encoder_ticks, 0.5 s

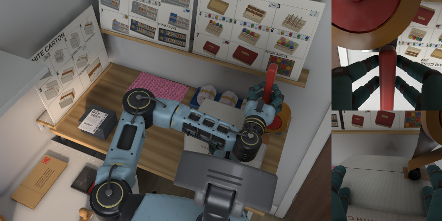R joints 8 -4 -53 108 -56 -55 142, 505 74 1093, 98 16 -11, 16 -99 0, 112, tips 19 -66 131, 19 66 131, -19 65 132, -19 -67 131. L joints 96 21 -95 113 4 -91 8, 575 5 1284, 100 -1 1, 1 100 -6, 15, tips 19 16 130, 19 -15 129, -19 -15 131, -19 16 131. Torso joints 788. Base. Camera -211 -37 1993, 61 30 -74, 43 -90 -1
2138,2004,1444,3280,1414,1424,3660,112,19,-66,131,19,66,131,-19,65,132,-19,-67,131,3141,2292,971,3336,2090,1013,2139,15,19,16,130,19,-15,129,-19,-15,131,-19,16,131,788,0,0,2048

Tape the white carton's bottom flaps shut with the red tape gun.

2138,2002,1447,3271,1416,1425,3665,112,19,-66,131,19,66,131,-19,68,131,-19,-66,132,3128,2361,982,3380,2084,1037,2162,0,19,-12,115,19,27,97,-19,29,94,-19,-29,97,787,0,0,2048
